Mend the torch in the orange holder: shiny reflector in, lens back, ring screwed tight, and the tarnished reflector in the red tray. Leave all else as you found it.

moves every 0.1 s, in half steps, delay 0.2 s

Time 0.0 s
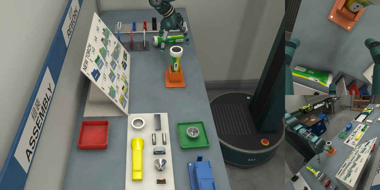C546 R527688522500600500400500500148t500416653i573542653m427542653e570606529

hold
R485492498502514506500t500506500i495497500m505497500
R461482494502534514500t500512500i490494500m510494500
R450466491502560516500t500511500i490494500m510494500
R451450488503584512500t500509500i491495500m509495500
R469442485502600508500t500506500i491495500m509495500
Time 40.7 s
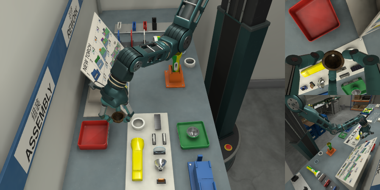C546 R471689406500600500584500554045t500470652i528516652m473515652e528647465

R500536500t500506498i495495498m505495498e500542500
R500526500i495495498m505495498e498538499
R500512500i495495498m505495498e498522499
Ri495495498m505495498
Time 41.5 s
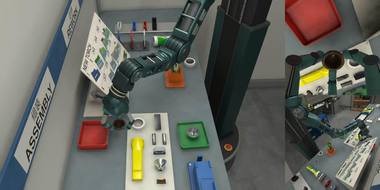C546 R471698406500600500584500554045t500470652i528516652m473515652e528656464

R485502500500504500500i495495498m505495498
R468500498500510500500i495495498m505495498
R441500497500518500500i495495498m505495498
R420500494500524500500i495495498m505495498
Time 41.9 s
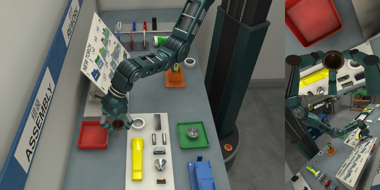C546 R468699406500600500586500551045t500470652i528516652m473515652e526655463

R417510493500524500500i495495498m505496498
R431524496501522502500i495495498m505496498
R454536498501514502500i495495498m505496498
R477544498499508502500i495495498m506495498
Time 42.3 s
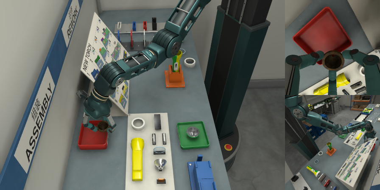C546 R451701405501600500593499536045t500470652i528516652m473515652e515642457

R491540498i495495498m506495498
R498530501i495495498m506495498
R500514500i495495498m506496498
R502506499500500500500i495495498m505496498
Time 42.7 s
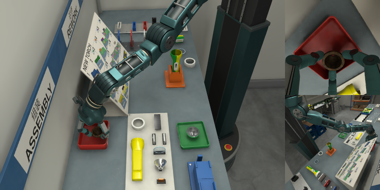C546 R448709405500600500594500533045t500470652i528516652m473515652e511636455

Ri495495498m505496498
Ri495495498m505496498
Rt500505499i496496499m505496499
Rt500502500i498498500m502498500
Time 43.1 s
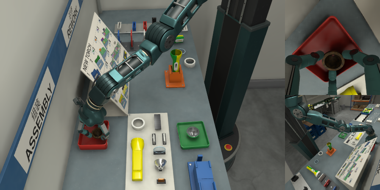C546 R448710405500600500594500533045t500470652i528516652m473515652e511635455

Rt500499500i501500500m499500500
R498500501
Rt500498500i502501500m498501500
R500488500t500498500i502501500m498501500
R500474500t500495500i504502500m496502500
R504460499t500489500i509505500m491505500
